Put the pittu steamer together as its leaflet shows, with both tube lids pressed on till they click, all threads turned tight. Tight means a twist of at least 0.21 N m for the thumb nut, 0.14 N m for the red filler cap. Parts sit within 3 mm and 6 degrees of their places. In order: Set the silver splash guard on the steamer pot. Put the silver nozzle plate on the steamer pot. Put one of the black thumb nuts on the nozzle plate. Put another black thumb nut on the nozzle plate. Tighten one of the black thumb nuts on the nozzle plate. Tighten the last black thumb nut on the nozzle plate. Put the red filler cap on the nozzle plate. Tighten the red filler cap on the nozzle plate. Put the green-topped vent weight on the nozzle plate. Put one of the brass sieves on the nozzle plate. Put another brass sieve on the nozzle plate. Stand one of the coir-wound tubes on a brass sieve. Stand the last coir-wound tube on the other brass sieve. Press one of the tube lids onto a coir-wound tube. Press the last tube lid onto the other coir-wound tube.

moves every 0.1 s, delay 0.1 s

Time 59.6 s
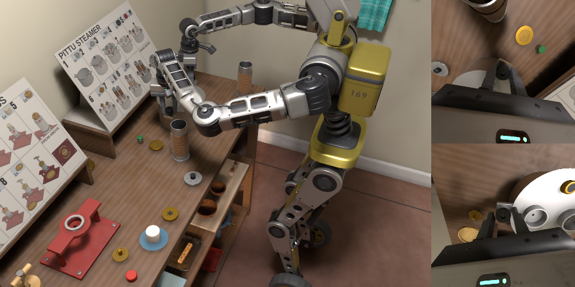C542 R476733600500600500503500400037e544673624 L459734548500600500400500505029e495691487

hold
R500500500500500500484
hold
hold
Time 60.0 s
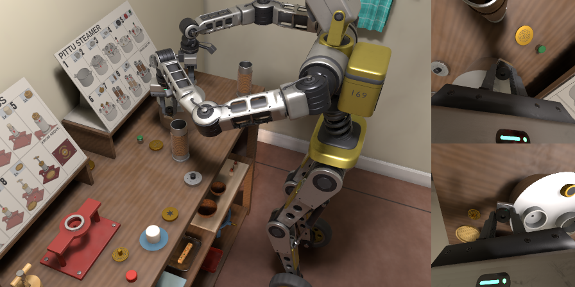C542 R476733600500600500505500400029e544673624 L459734548500600500400500506029e495691487

hold
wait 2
R500500500500514500500 L500500500500514500500
R500500500500528500500 L500500500500529500500
R500500500500541500500 L500500500500541500500
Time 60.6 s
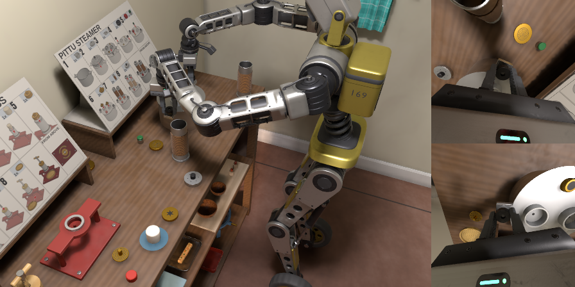C542 R476733600500600500492500400029e544673624 L459734548500600500402500519029e495690487

R500501500500549500500 L500500500500550500500
R500501500500552500500 L501500500500554500500
R500501500500553500500 L501500500500555500500
R500501500500554500500 L501500500500555500500
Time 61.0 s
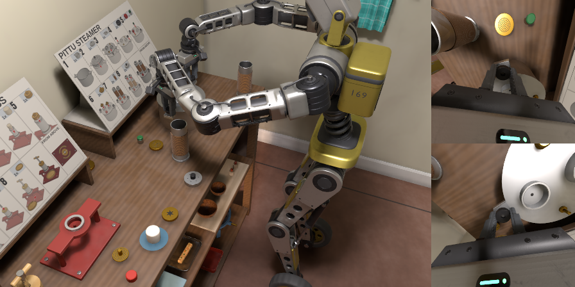C542 R476733600500600500429500430029e544673624 L459734548500600500440500580029e495688486

R500501500500554500500 L500500500500555501500
R500501500501553500500 L500500500500555501500
R500501500501553500500 L500500500500555500500
R500501500500554500500 L500500500500555500500
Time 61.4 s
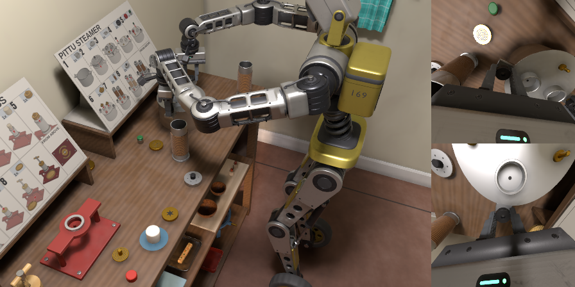C542 R476733600500600500400500501029e544673624 L459734549500600500516500599029e494686486

R500501500500554500500 L500500500500555500500
R500501500500554500500 L500500499500555500500
R500501500501553500500 L500500499500555500500
R500501500501553500500 L500500499500555500500
